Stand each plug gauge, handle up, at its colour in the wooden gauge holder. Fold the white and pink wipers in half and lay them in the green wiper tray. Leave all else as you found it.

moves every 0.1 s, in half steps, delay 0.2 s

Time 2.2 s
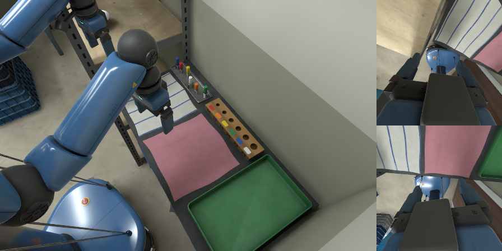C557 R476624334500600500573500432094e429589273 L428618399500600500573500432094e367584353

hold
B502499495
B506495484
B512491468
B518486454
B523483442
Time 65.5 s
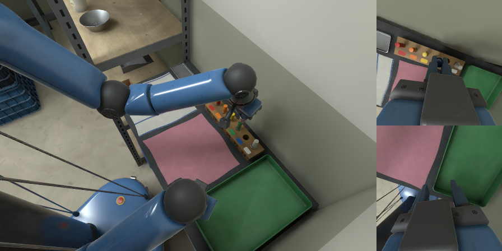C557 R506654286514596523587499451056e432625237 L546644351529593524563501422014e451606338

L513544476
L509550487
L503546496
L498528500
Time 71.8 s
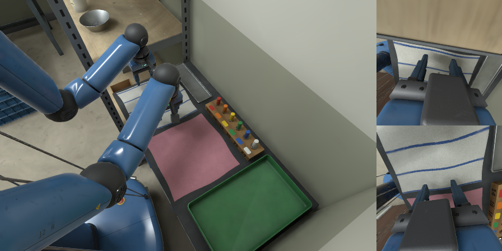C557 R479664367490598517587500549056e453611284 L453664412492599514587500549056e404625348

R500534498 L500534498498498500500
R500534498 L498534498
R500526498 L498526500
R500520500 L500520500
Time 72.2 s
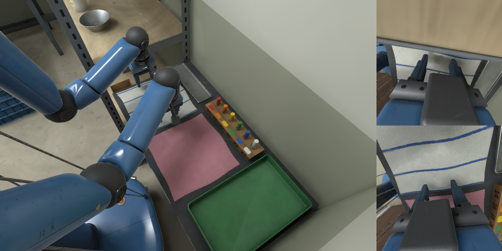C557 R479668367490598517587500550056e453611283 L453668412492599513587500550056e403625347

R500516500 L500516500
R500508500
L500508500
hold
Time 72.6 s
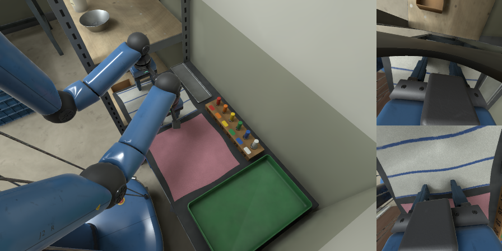C557 R479672367490598517587500550056e454611283 L453672412493599513586500550056e403625347

hold
R500506500500500500492 L500506500500500500492
R500506500502500500490 L500506500502500500490
R500506500502500502490 L500506500502500502490
R500506500502500502500 L500506500502500502500
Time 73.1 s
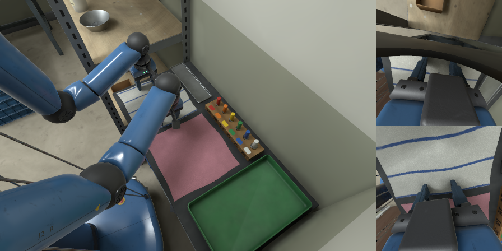C557 R479672367490598517587500550056e454611283 L453672412493599513586500550056e403625347

R502506500502500500490 L500506500502500500490
R500506500502500500490 L500506500504500503490
R500506500502500500490 L500506500504500503490
R500506500502500502490 L500506500502500502490
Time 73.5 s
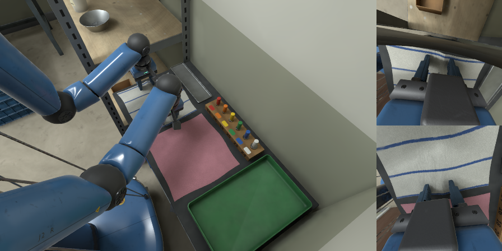C557 R479672367489598519587500550047e454611283 L453672412492599515586500550046e403625346

R502506500502500502490 L500506500502500500490
R502506500504500501490 L500506500502502500490
R500506500502500500490 L500506500502502502490
R500506500502500502490 L502506500502500502490
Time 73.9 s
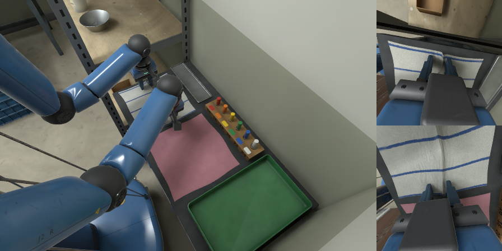C557 R479672367488597521587500550030e454612282 L453672412491598517586500550028e402625346

R500506500502500502490 L502506500502500502490
R500506498502500500490 L502506502502500502491
R500506498500500500491 L500506502502500500493
R500508500500500500495 L500506500502500500495
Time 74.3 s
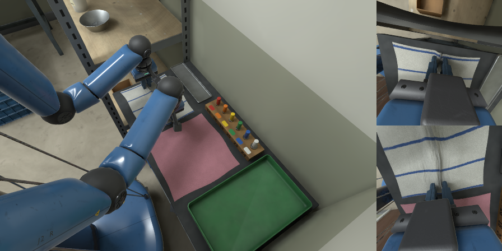C557 R479672367487597522587500550012e454612281 L453672412489598518587500550010e402625346

hold
hold
R500482500500500498500 L500482502501500494500
R500456500 L500454502506500489500
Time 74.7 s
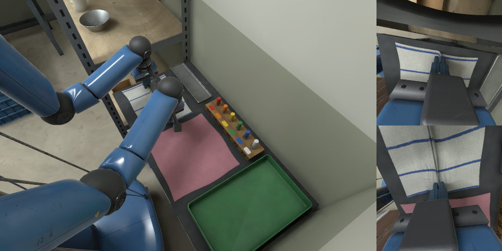C557 R479672367487596523587500550003e454612281 L453672411489598519587500550004e402625345

R500430500503500496500 L500430500509502485500
R501416496505502495500 L498416498511504484500
R502412490507504495500 L504412493514504482500
R506416479507506495500 L515416487514508482500
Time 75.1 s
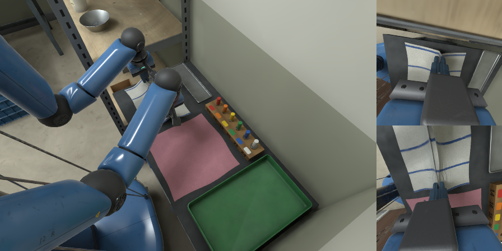C557 R479661367489596525587497550003e453613280 L453661412498597524587490549004e400625343

R513432454507514495500 L537432469513516486500
R522450429509522498500 L557450448510524492500
R528468414507528497500 L571468433507528495500
R527482405505532497500 L578480426505530497500
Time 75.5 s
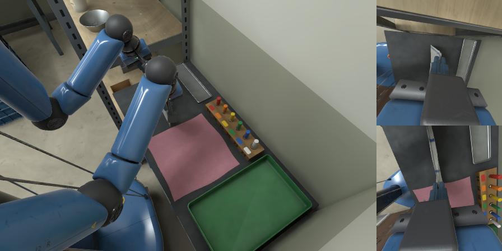C557 R481644360495595531590491542003e452616276 L459644406512594532589475539004e398625341

R527488405505532497500 L581486422503530496500
R528488410503530496500 L581488422501530496500
R528488414503530496500 L581488422500532498500
R525490415503530496500 L581488422502532498500
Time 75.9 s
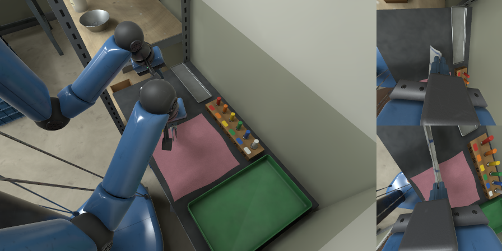C557 R487639339505593536597487519003e448622260 L475639390522592532594471518004e400625341

R525490417501530494500 L579490420503530496500
R525488417501530494500 L578490418501530496500
R524488419501530494500 L578488418501530496500
R526488424501530496500 L580488418501530496500
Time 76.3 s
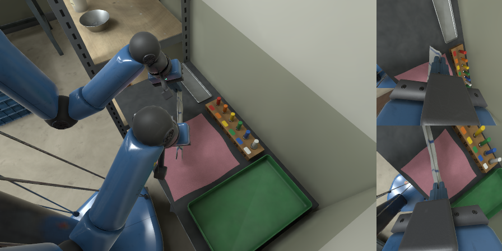C557 R493637321517592536599484496003e442625248 L493637373531591527595470495004e407625342

R527490428501528496500 L580492418501528496500
R526492430501528496500 L579494420501528496500
R530496433499528496500 L579496420501530496500
R531500435496528497500 L580498418501528496500
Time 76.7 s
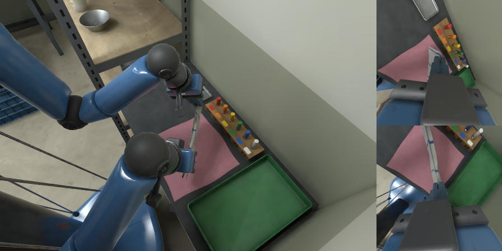C557 R498634304527591532595481475003e436625240 L509635355538590520591467475004e417623340

R533500437496528497500 L582500418501528494500
R533502439498528498500 L582502418501528494500
R534502442498528498500 L580504418501528496500
R536502442496528497500 L578502418499528496500
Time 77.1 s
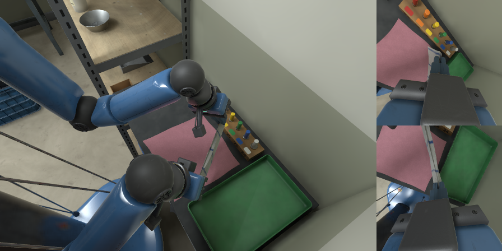C557 R505634290535590525587479455003e432625236 L527634337544589512583465456004e428619336

R536502444496528499500 L578502418499528494500
R535502446496528499500 L578502418499528494500
R537502446496528499500 L576502415499528496500
R537502446498528500500 L577502413499528494500
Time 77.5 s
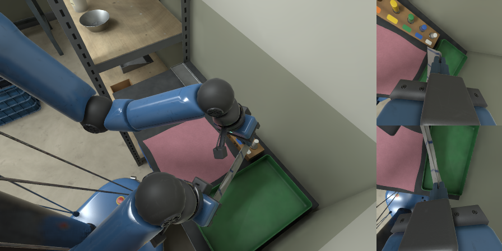C557 R513635278540590515575477438003e431625236 L544635319549587503571462440004e440613331

R537500448498526500500 L575502413499528494500
R538500451496526497500 L573502413499528496500
R540502451496526497500 L572502415499526496500
R538502453498526500500 L568502416497526495500
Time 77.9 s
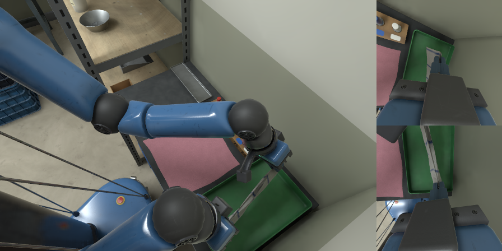C557 R522635266542590505561476425003e434625238 L560635301551586492556460427004e452604325

R530502461498522500500 L555500429497522495500
R524500472498516500500 L541500447499516496500
R511498486498508500500 L522500472
R503498495498504500500 L506498491500504498500
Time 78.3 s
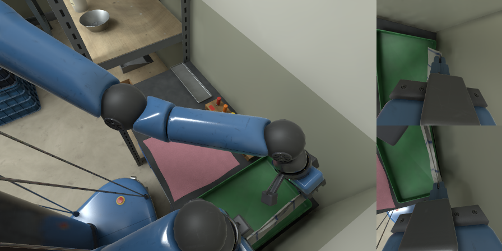C557 R529636257543590497547474416003e439625239 L573636284551584482542458419004e465589318

R498498500
hold
hold
hold
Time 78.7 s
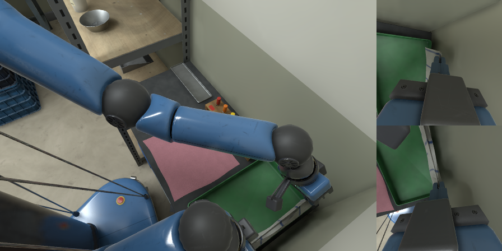C557 R530636256543590494544473414003e440625240 L575636282551584481539457418004e468584316

L502500500
hold
hold
R498520500498500500500 L502520500495500493500
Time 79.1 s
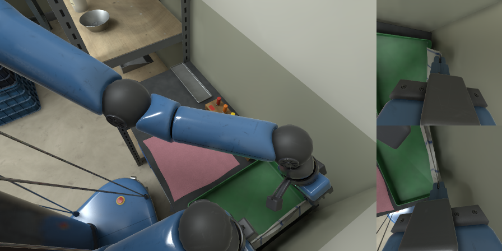C557 R531636256543590495545473415003e440625240 L575636282551584481539457418004e468584316

R498542498496500499500 L502540500493500486500
R497552504496502499500 L497554505493500484500
R491554513494502499500 L493554513493500486500
R480546531494502501500 L482546531496502499500
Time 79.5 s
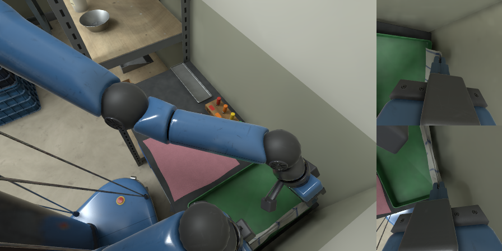C557 R531642256544590493544472415003e438625239 L575642282556580478536452420004e466587317

R470536549495502505500 L472534547502502513500
R467534554493502505500 L469532555503502517500
R469536551491502504500 L469538553503502517500
R470540547491502504500 L472540547504500513500
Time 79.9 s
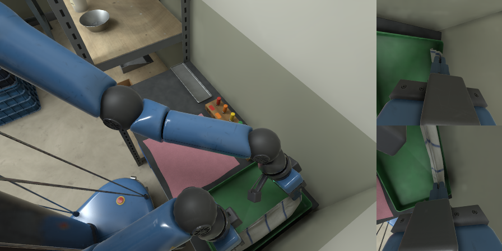C557 R526651263542590488543469415003e434625238 L571651290554581476536452420004e462594322

R473544542493502503500 L476542540502500509500
R479546534492500500500 L479546534501500506500
R482544531492500500500 L482544531501500506500
R482540527492502498500 L484540527
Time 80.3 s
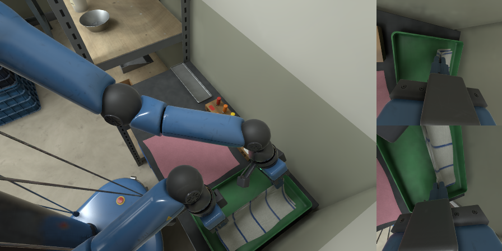C557 R520660273540590482543464417003e434625238 L565660300547585477540456419004e460597327

R485534522494502499500 L487536522500502502500
R491520513 L494520511
R497506504 L499504504
R498500500500500500500
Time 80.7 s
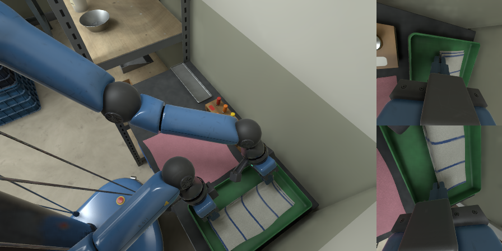C557 R517669278541588477542459419003e435625238 L562669305544586476540457419004e459599329

hold
R498500500500500500512 L500498500500500500511
hold
hold
hold
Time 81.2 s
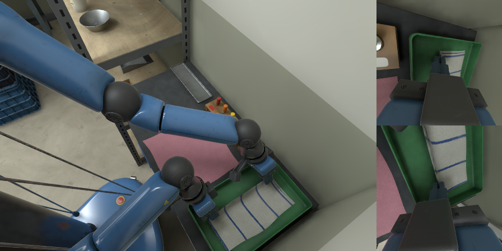C557 R517669279541588477542459419003e435625238 L562669305544586476540457419004e459599330

L500500500
R500498500500500500497
R500498500500500500492
R500500500500500500492
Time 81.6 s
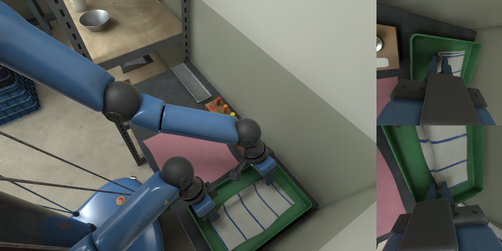C557 R517669279541588477542459419015e435625238 L562669305544586476540457419015e459599330

R500500500500500500492
hold
R500498500500500500509
hold
hold
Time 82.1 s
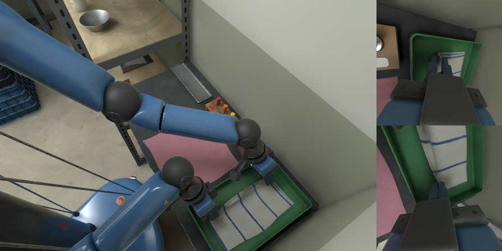C557 R517669279541588477542459419005e435625238 L562669305544586476540457419015e459599330

R500500500
hold
hold
hold
hold
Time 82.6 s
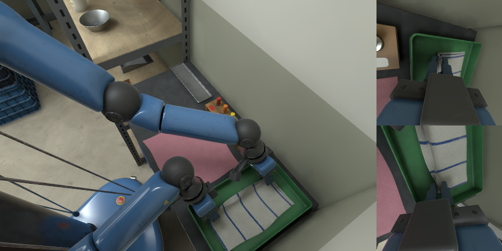C557 R517669279541588477542459419015e435625238 L562669305544586476540457419015e459599330

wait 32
L500498502
R494496511 L494492511
R485490524 L485484522
R485472525 L482460527
R485454524500500500540 L480438529502500502540
R473448533505500503500 L467448540504500513540
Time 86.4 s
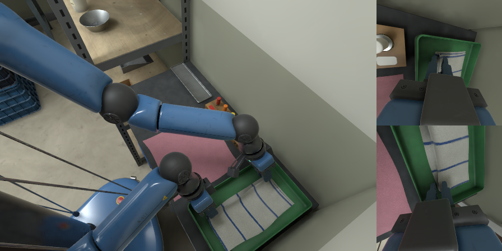C557 R515667282541588477542459419015e435625239 L560666308544587476540457419015e456601331

R455454550513500507500 L451474553507502526540
R440472565518498512500 L440490563509504535540
R431490572520498514500 L435498569509504536526
R428504575522498515500 L433504568509504536500
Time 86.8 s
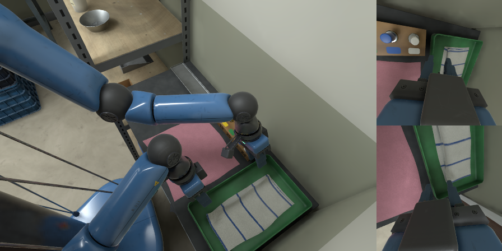C557 R507657291538591483543466417046e437625241 L551657318533592479544466417037e452605335

R425512577524498515500 L431512570509504538500
R425520577524498515500 L431520570511504539500
R430528574524500513500 L434526566511504537500
R441528562520500512500 L442526558508504530500
